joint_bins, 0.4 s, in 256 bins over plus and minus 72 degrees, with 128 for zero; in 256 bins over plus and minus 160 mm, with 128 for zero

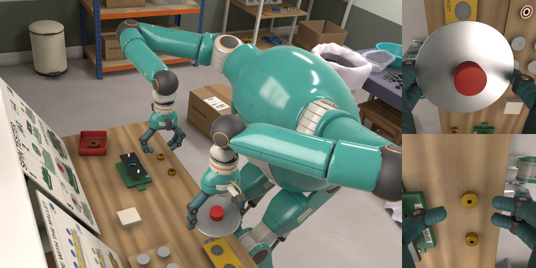R joints 115 65 -77 134 90 -84 -86, 378 -113 35, 1 0 -100, -100 -2 -1, 52, tips 0 -35 132, 12 34 133, -12 34 133. L joints 149 97 -106 128 -72 83 58, 414 273 128, 0 0 -100, 100 0 0, 93, tips 0 58 146, 12 -54 147, -12 -51 147. Torso joints 294. Base. Camera 804 803 797, -43 -70 -56, -88 46 10

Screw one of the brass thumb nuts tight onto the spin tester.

127 128 127 128 127 128 128 89 128 134 126 128 123 126 128 123 127 128 128 128 128 128 128 128 158 128 128 128 128 128 128 128 128 128 128 128 128 128
